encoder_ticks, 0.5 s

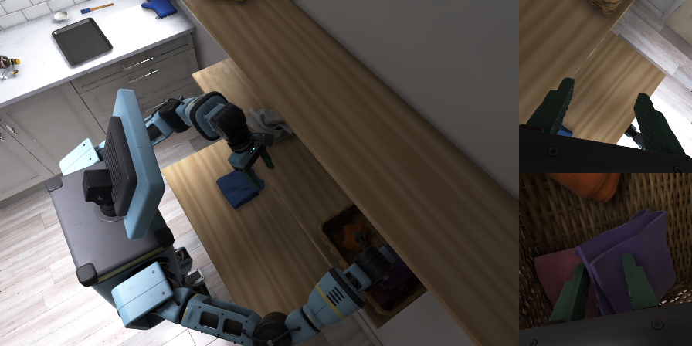R joints 103 55 -69 62 79 -92 -86, 581 -509 1212, 38 1 -93, 93 1 38, 35. L joints 120 -6 -59 66 92 -95 14, 416 -145 1390, 22 -44 -87, -90 -44 -1, 64. Torso joints 516. Base. Camera 158 -553 2236, 26 43 -87, 85 -53 -1
3217,2674,1265,2753,2942,1007,1075,35,3411,1981,1377,2802,3097,962,2211,64,516,0,0,2048

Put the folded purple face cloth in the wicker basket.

3238,2680,1275,2765,2938,987,1077,35,3411,1981,1377,2802,3097,963,2211,64,516,0,0,2048
